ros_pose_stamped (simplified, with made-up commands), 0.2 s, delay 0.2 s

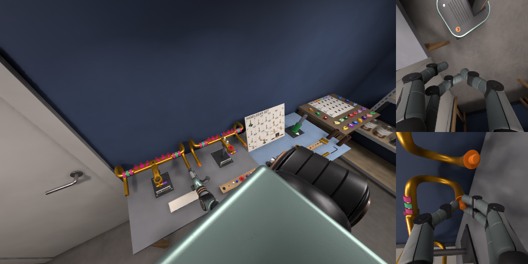R 471 -261 869, 97 -18 -15, -19 -23 -96, 4, tips 0 -13 143, 12 7 145, -12 9 146. L 190 270 943, -1 -2 -100, -81 58 0, 8, tips 0 6 144, 12 -33 146, -12 -5 145. Base. Head -38 47. Camera 105 -46 1694, 54 -42 -73, -61 -79 0
right_pose: {position: {x: 0.4709, y: -0.2612, z: 0.8688}, orientation: {x: -0.556, y: 0.515, z: -0.551, w: 0.348}}
right_gripper: {position: 0.0044}
right_thumb: {thumb_x: 0.0000, thumb_y: -0.0134, thumb_z: 0.1427}
right_index: {index_x: 0.0115, index_y: 0.0073, index_z: 0.1449}
right_middle: {middle_x: -0.0115, middle_y: 0.0089, middle_z: 0.1461}
left_pose: {position: {x: 0.1901, y: 0.2696, z: 0.9431}, orientation: {x: 0.457, y: -0.889, z: 0.007, w: 0.011}}
left_gripper: {position: 0.0079}
left_thumb: {thumb_x: 0.0000, thumb_y: 0.0059, thumb_z: 0.1438}
left_index: {index_x: 0.0115, index_y: -0.0334, index_z: 0.1465}
left_middle: {middle_x: -0.0115, middle_y: -0.0050, middle_z: 0.1448}
base: {forward: 0.0000, left: 0.0000, turn_left: 0.000}
head: {pan: -0.658, tilt: 0.822}

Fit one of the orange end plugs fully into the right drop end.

right_pose: {position: {x: 0.4672, y: -0.2602, z: 0.8712}, orientation: {x: -0.556, y: 0.512, z: -0.553, w: 0.351}}
right_gripper: {position: 0.0161}
right_thumb: {thumb_x: 0.0000, thumb_y: -0.0203, thumb_z: 0.1432}
right_index: {index_x: 0.0115, index_y: 0.0158, index_z: 0.1449}
right_middle: {middle_x: -0.0115, middle_y: 0.0159, middle_z: 0.1451}
left_pose: {position: {x: 0.1933, y: 0.2683, z: 0.9430}, orientation: {x: 0.457, y: -0.889, z: 0.006, w: 0.012}}
left_gripper: {position: 0.0069}
left_thumb: {thumb_x: 0.0000, thumb_y: 0.0053, thumb_z: 0.1436}
left_index: {index_x: 0.0115, index_y: -0.0330, index_z: 0.1464}
left_middle: {middle_x: -0.0115, middle_y: -0.0045, middle_z: 0.1446}
base: {forward: 0.0013, left: -0.0003, turn_left: 0.001}
